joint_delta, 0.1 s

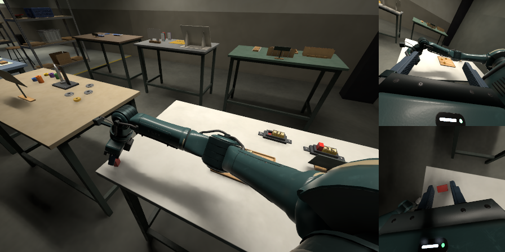R joints 61 4 -57 61 -123 74 -17, 590 48 43, 20 38 -90, 88 -48 0, 40. L joints -2 59 19 130 -51 52 -32, 368 190 319, 34 -94 -7, -91 -35 21, 110. Torso joints 413. Base. Head -25 38. Camera 107 -37 504, 71 -34 -61, -43 -90 0

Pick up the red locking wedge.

R494499497494498490496500
